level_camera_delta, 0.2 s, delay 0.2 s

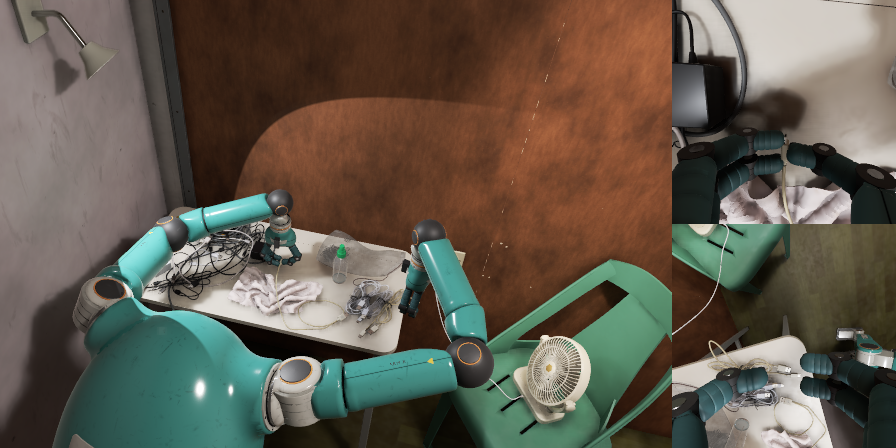R 252 1078 927, 0 100 0, -46 0 -89, 27, tips 0 -22 129, 12 21 131, -12 21 131. L -94 1227 1196, 0 100 1, 98 0 -20, 1, tips 0 10 129, 12 -8 130, -12 -7 130. Camera 1249, 4 66 75, 100 -6 0

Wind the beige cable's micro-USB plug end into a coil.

R500500500500500500500t500500500i500500500m500501500 L498429486512535496499t500494497i500505497m500504498
